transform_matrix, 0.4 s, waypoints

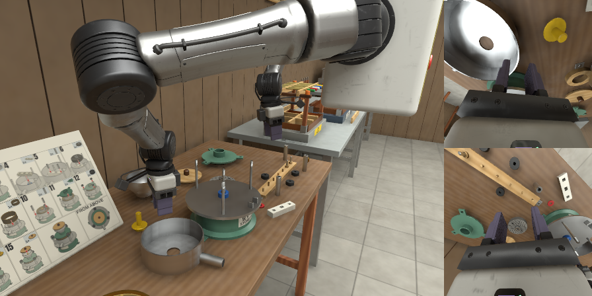R 305 -134 208, -10 -9 -99, -70 71 1, 47. L 426 299 96, 0 0 -100, 85 -52 0, 30. Base. Camera -71 789 505, 50 -79 -34, -84 -54 1
right matrix: -0.706 -0.700 -0.103 0.305 -0.694 0.714 -0.093 -0.134 0.139 0.006 -0.990 0.208; gripper: 0.047
left matrix: 0.521 0.854 0.001 0.426 0.854 -0.521 -0.003 0.299 -0.002 0.003 -1.000 0.096; gripper: 0.030
base: 0.000 0.000 0.000

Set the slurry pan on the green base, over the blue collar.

right matrix: -0.386 -0.922 0.004 0.296 -0.922 0.386 -0.002 -0.202 0.000 -0.004 -1.000 0.189
left matrix: 0.521 0.854 0.001 0.426 0.854 -0.521 -0.002 0.299 -0.001 0.002 -1.000 0.096
